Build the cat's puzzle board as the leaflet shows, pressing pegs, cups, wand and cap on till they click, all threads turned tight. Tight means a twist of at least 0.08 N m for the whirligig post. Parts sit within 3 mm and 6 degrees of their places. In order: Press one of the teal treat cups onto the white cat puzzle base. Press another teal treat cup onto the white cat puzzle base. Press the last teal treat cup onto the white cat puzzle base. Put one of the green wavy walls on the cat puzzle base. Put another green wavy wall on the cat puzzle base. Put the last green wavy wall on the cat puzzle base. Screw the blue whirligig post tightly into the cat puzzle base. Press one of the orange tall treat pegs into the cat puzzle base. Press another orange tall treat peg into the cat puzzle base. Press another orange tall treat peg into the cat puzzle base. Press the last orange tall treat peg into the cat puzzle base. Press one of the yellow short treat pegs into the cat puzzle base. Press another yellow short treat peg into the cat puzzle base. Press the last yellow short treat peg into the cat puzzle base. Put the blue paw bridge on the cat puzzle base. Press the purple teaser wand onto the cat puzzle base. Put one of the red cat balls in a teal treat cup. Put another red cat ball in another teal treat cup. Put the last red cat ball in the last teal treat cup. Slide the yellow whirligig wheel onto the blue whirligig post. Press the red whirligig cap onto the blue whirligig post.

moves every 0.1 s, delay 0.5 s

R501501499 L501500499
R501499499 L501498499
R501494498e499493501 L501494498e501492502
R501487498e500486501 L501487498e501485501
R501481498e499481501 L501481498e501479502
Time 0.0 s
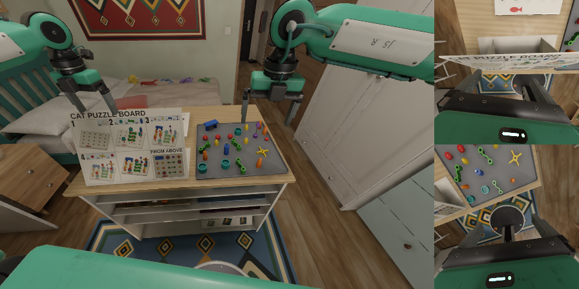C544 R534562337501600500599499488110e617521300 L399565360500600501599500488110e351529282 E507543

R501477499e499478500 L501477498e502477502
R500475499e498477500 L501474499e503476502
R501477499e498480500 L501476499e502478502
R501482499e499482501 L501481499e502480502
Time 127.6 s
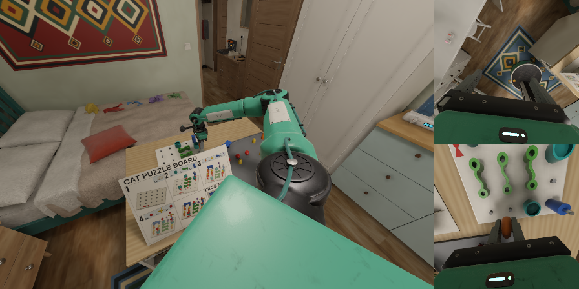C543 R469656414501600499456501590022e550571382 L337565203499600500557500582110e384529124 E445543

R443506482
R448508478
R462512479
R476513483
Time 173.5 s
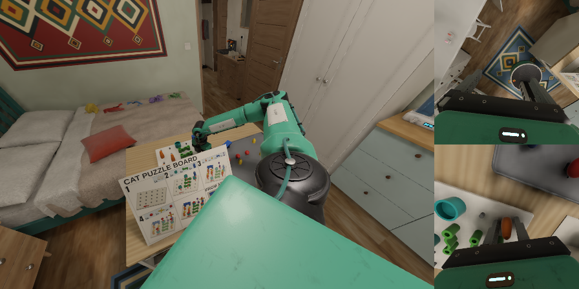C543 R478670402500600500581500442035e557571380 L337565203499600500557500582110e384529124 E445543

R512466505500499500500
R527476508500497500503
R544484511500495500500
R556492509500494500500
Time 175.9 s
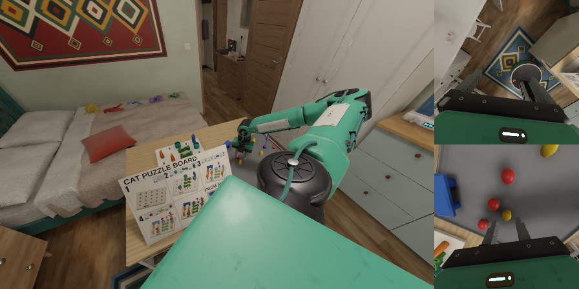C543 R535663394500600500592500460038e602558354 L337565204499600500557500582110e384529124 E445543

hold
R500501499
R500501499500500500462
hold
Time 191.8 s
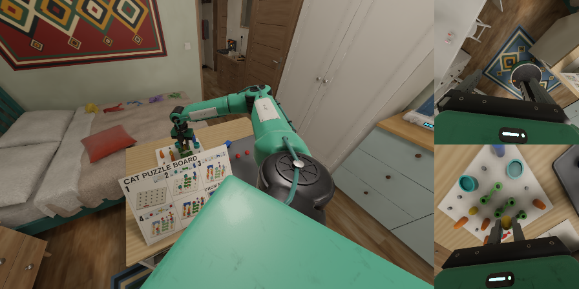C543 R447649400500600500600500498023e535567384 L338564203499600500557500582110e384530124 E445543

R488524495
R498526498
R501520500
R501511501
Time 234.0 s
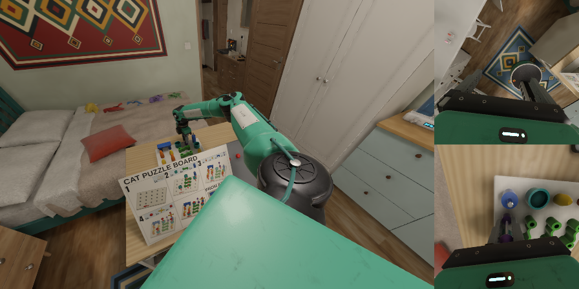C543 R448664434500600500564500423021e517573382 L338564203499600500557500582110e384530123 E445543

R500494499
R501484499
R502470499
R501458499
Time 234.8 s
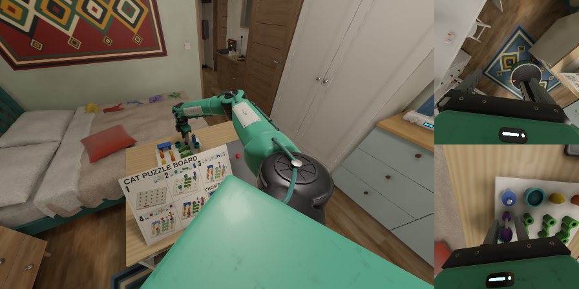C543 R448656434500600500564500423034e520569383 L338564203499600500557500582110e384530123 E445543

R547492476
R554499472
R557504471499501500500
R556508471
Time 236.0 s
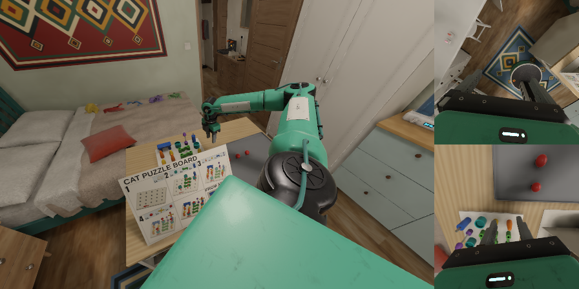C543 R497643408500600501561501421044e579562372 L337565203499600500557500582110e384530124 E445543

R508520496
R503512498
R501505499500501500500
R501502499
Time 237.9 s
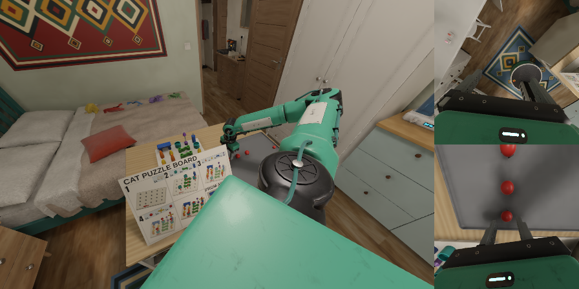C543 R517663398500600500561500420044e590562365 L337565204499600500557500582110e384530124 E445543

R501503499
hold
hold
R500500500500500500460
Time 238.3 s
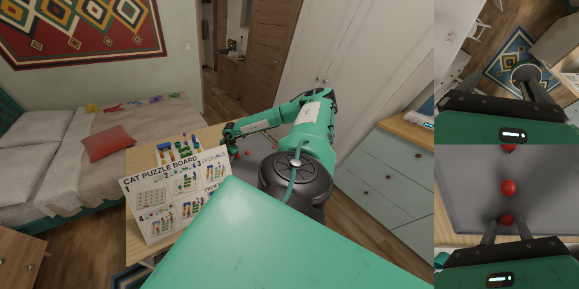C543 R517670397500600500561500420044e587563367 L337565203499600500557500582110e384530124 E445543

R500500500500500500460
R501500499500500500466
R501500499
hold
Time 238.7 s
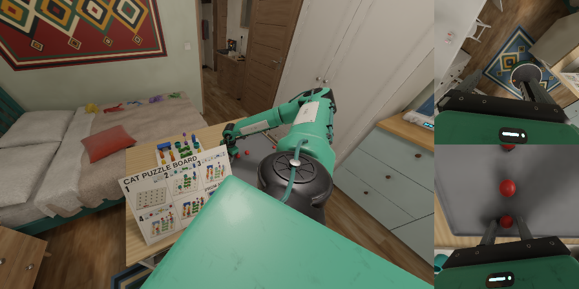C543 R517670398500600500561500420044e587563367 L337565203499600500557500582110e384530124 E445543

hold
R500494499
R497485499
R488473499
R477464499
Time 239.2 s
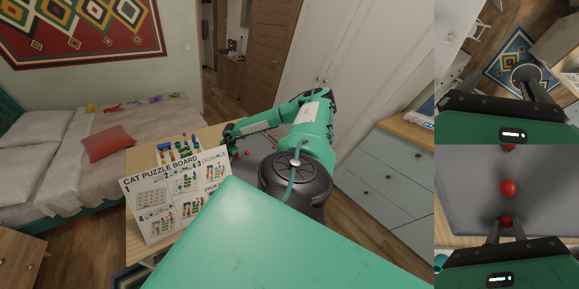C543 R517670398500600500561500421028e587563367 L337565203499600500557500582110e384530124 E445543

R463464500500499500500
R451468502
R445475506499499500500e458496524 Le499499502
R442481510
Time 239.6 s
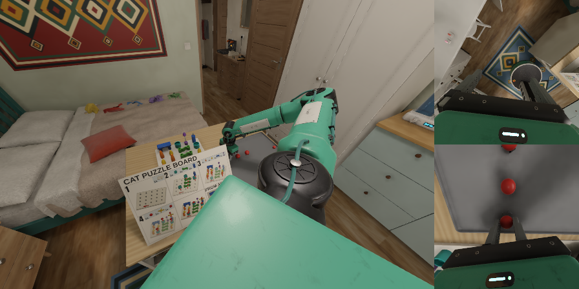C543 R514663398500600500561500420028e588562366 L337564203499600500557500582110e384530124 E445543

R440484515501499500500
R442490516501499500500
R442494520500499501500
R444497523500499501500
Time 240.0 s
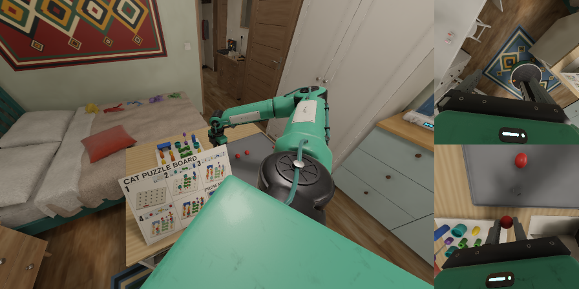C543 R495650399500600499562499421028e577562373 L337565204499600500557500582110e384530124 E445543

R445501526e437501509
R447506529501499500500e435502504
R451513532
R457519532501499501500
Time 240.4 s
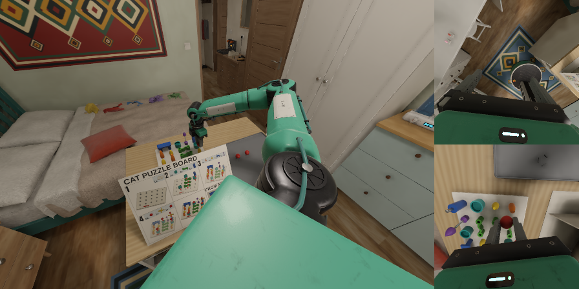C543 R468644407500600499563499422028e553560382 L337565203499600500557500582110e384530124 E445543

R471523524
R484525515
R495520508
R500512503
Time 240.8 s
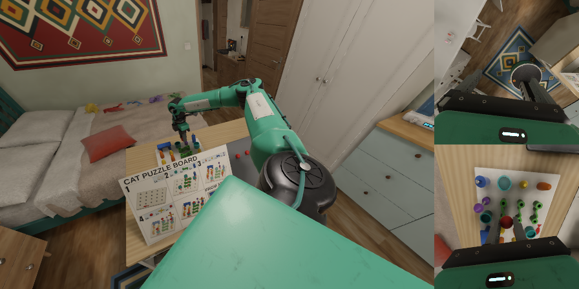C543 R444646420501600499564499423028e525562384 L338565203499600500557500582110e384530124 E445543

R501505501
R501502500
hold
hold
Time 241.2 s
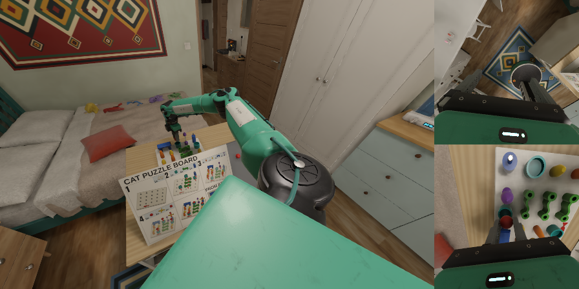C543 R435656427500600499564500423028e510570381 L338565203499600500557500582110e384530123 E445543

hold
hold
R502500499
hold
R502500499
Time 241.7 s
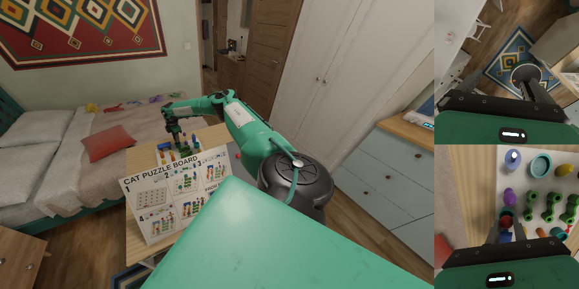C543 R435657428500600500564500423028e509571381 L338565203499600500557500582110e384530124 E445543

hold
hold
hold
R501503500
R501506499
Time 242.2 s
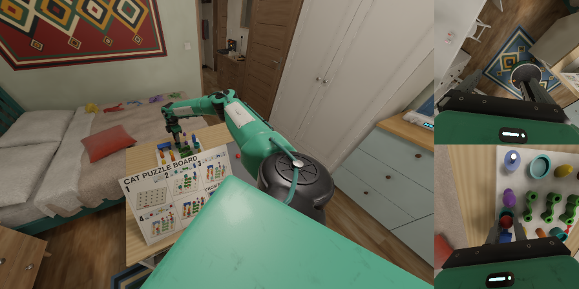C543 R435657428500600500564500423028e510570381 L338565203499600500557500582110e384530124 E445543

R501506499
hold
R501502499
hold
hold
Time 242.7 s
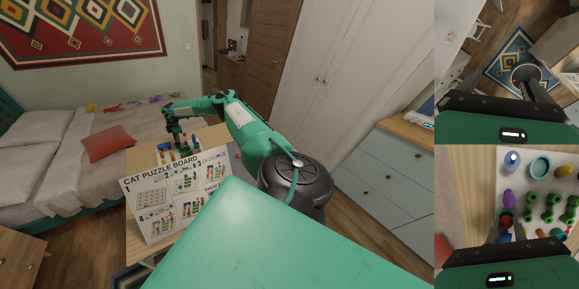C543 R435658428500600500564500423028e510571381 L338565203499600500557500582110e384530124 E445543

hold
hold
R501504500
R501509500
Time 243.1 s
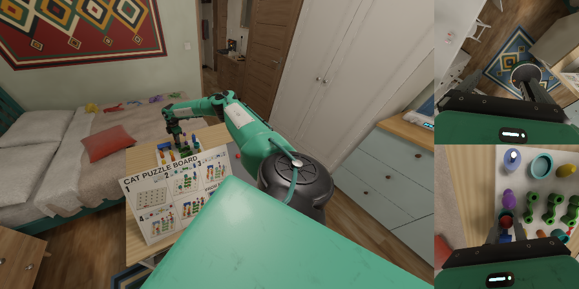C543 R435659428500600500564500423028e509572381 L338565203499600500557500582110e384530124 E445543

R500509500
R500507500
R501505499
R501503499500500500513
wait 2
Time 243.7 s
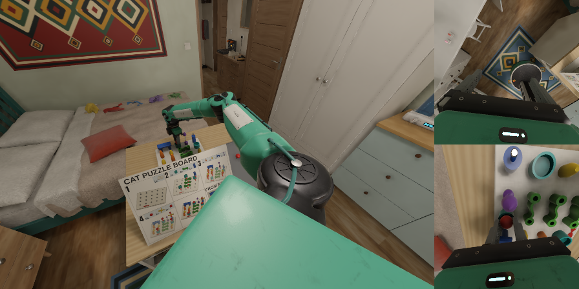C543 R435662428500600500564500423028e508573380 L338565203499600500557500582110e384530124 E445543

hold
R501499499
R501493499
R501485500
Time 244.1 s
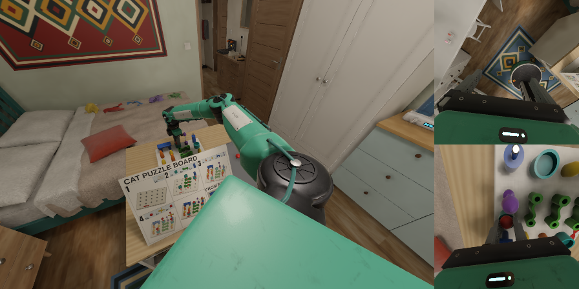C543 R435663428500600500564500423041e508574380 L338565203499600501557500582110e384530124 E445543

R501472500
R502461499
R502458499
R504461498e508477502
R516471496
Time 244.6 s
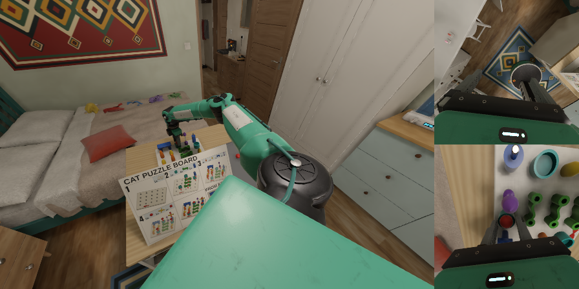C543 R435661428500600500564500423041e509572381 L338565203499600500557500582110e384530123 E445543

R531481493500499500500
R547491490500497500500
R556495488500497500503
R559499486500497500500
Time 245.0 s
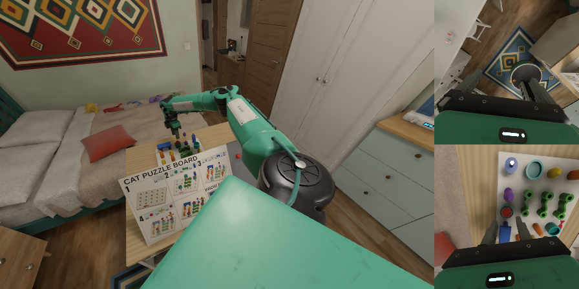C543 R435645428500600500564500423041e514563382 L338565203499600501557500582110e384530124 E445543

R559502486499496500500
R559505486499496499500
R559507486500497499500
R559509486500497500500
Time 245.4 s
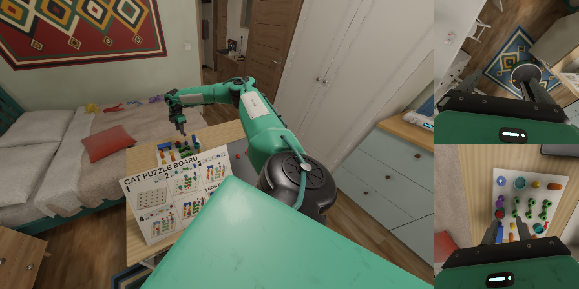C543 R451637424500600501566501425041e536559384 L338565203499600501557500582110e384530123 E445543

R559510487499496500500
R559511487499496500500
R558513487500497500500
R556516487500498500500
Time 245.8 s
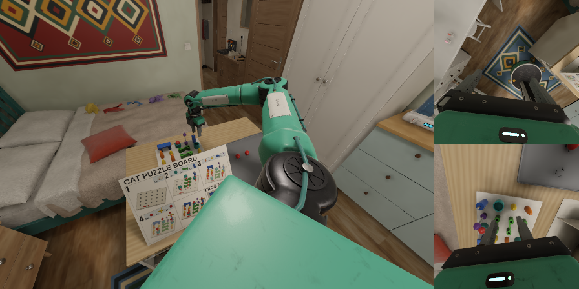C543 R476638418500600501570500429044e561560379 L337565203499600501557500582110e384530124 E445543

R555520487500498499500e537505473
R551525488500498499500e531506475
R545528489500498500500e524504479
R531528492e512500489
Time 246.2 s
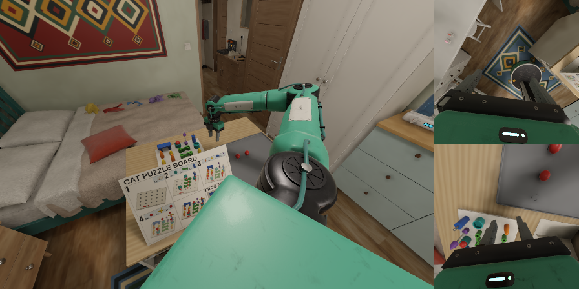C543 R502643413499600500574501433044e584562369 L337565203499600500557500582110e384530124 E445543

R518527495e503499497
R508519498e498500502
R502510499e497502502
R501505499e498501502
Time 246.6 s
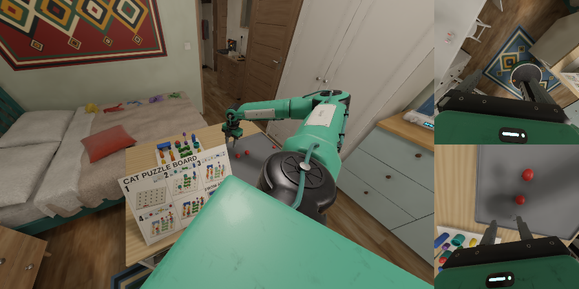C543 R525651407500600500576500435044e598563358 L337564203499600500557500582110e383529124 E445543

R501501499
hold
hold
hold
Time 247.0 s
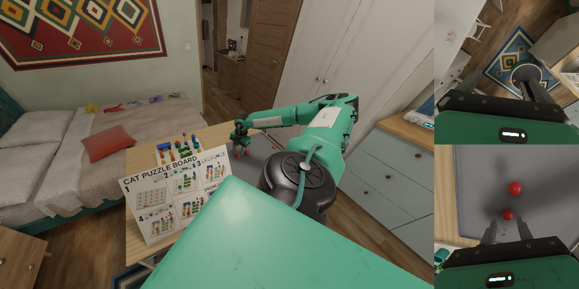C543 R532662406500600500577500436044e599563358 L337565204499600500557500582110e383530124 E445543

hold
R499500499
hold
hold
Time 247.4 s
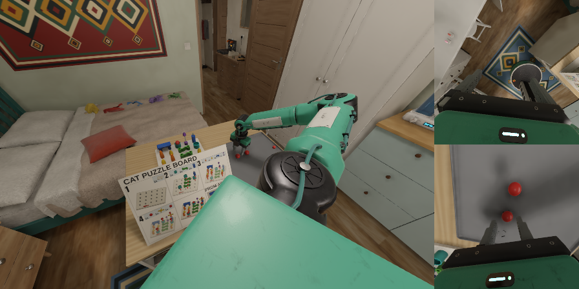C543 R532662405500600500576500436044e599563358 L337564204499600500557500582110e383530124 E445543

R500501500
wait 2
R502506498
R503512497
R502516498
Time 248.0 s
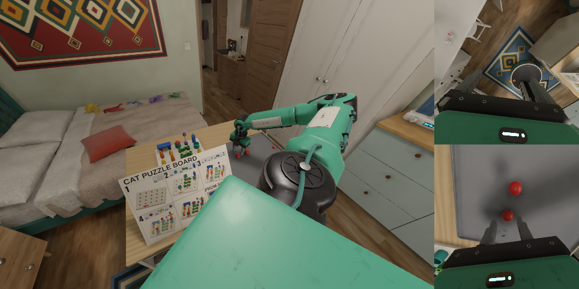C543 R532662405500600500576500436044e599563358 L337565204499600500557500582110e384530124 E445543

R501518499
R500513499
R500507499
hold
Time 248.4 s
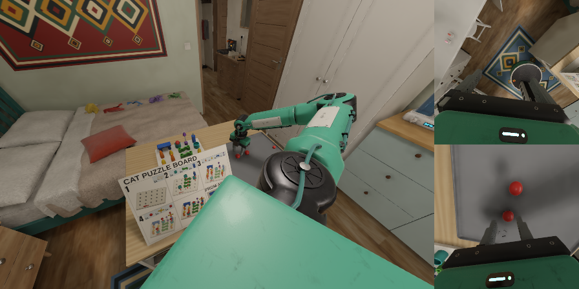C543 R532664405500600500576500435044e598563359 L337565204499600500557500582110e384530124 E445543

hold
R501500499500500500460
R500500499500500500460
R500501499500500500464
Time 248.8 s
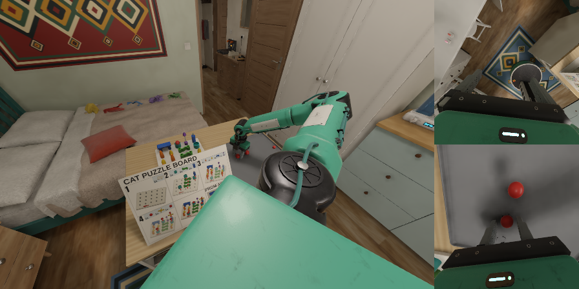C543 R533670405500600500576500435044e595563361 L337565204499600500557500582110e384530124 E445543

hold
hold
hold
hold
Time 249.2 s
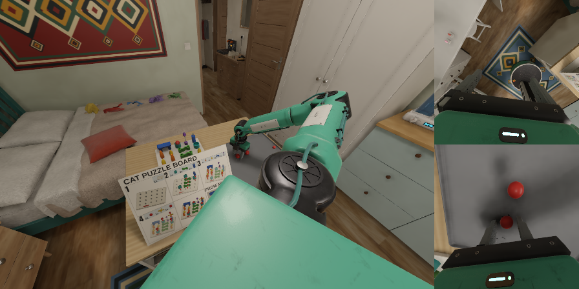C543 R533670405500600500576500435029e595563361 L337564204499600500557500582110e384530124 E445543

hold
R499493500
R496485501
R484476504
R470470509500499500500
R456472514500498500500
R446477517500498500500
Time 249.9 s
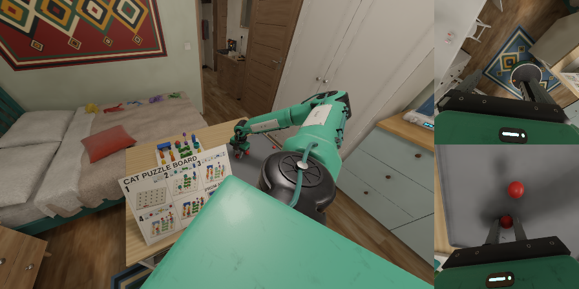C543 R532669405500600500576500436028e596563361 L337565204499600500557500582110e384530124 E445543

R442484518500498500500
R441488519500497500500e448496530
R441492519500497500500e445495527
R441495519501498500500e442496523
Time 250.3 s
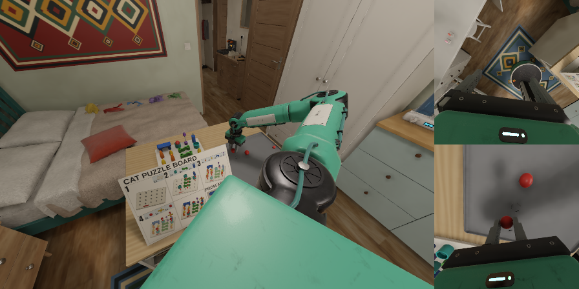C543 R520657410500600500577500437028e590563365 L337564204499600500557500582110e383530124 E445543

R442500518501498500500e440498519
R444504517501498501500e439500515
R457510513
R472513508
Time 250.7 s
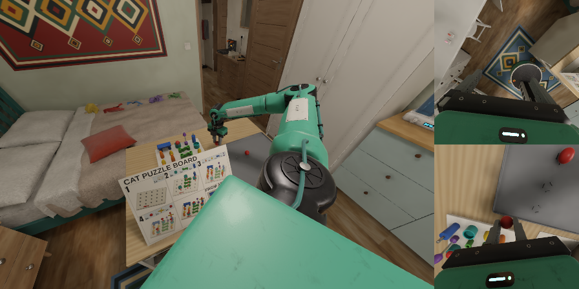C543 R494652418500600499580499440028e569562377 L337565203499600500557500582110e384530124 E445543

R487512504
R497508501
R501505500
hold
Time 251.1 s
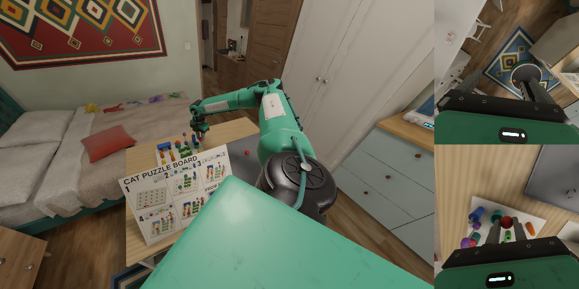C543 R470653426500600500581500442028e545562383 L338565203499600500557500582110e384530124 E445543

hold
hold
R501500499
hold
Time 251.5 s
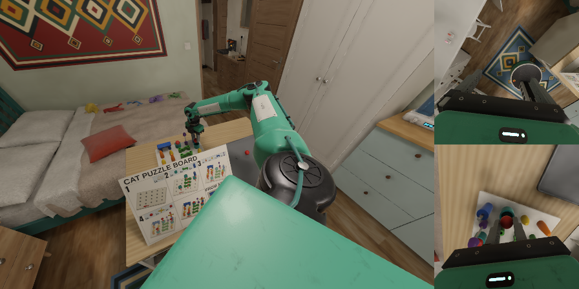C543 R466657427500600500581500442028e539563384 L338564203499600501557500582110e384530124 E445543

R502500499
hold
R501500499
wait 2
R501503499
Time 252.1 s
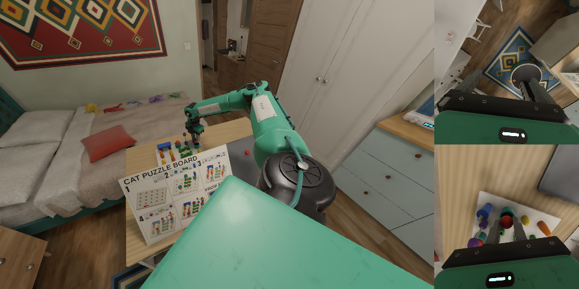C543 R467657427500600500581500442028e540563384 L338565203499600500557500582110e384530124 E445543

R501505499
R501504499
R501503499
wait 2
R500501499
